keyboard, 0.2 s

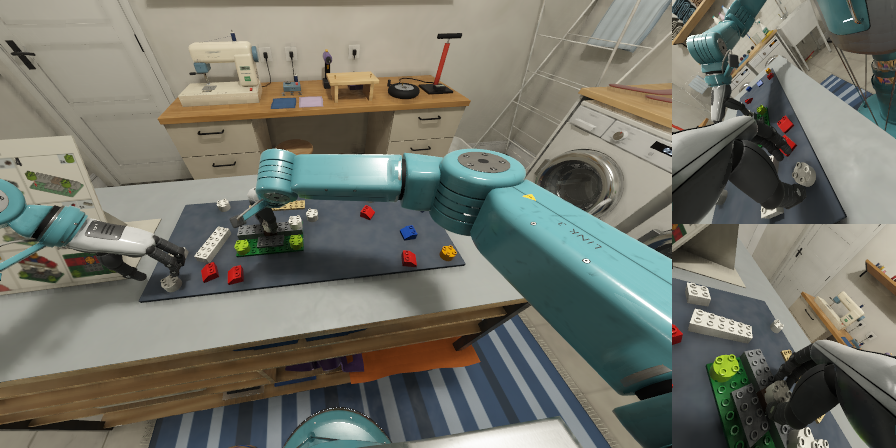R -167 404 379, -1 100 2, -59 -2 81, 27, tips 14 25 124, 24 67 125, 6 68 124. L -355 390 233, -1 100 0, -96 -1 -29, 45, tips 15 -17 124, 24 -77 125, 6 -77 125. Base. Head -7 47. Camera 1316, 0 73 68, 100 0 0

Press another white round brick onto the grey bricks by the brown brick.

R> d1 r10 z3 thumb 0 -3 0 index 0 2 0 middle 0 1 0 L> d1 f6 s1
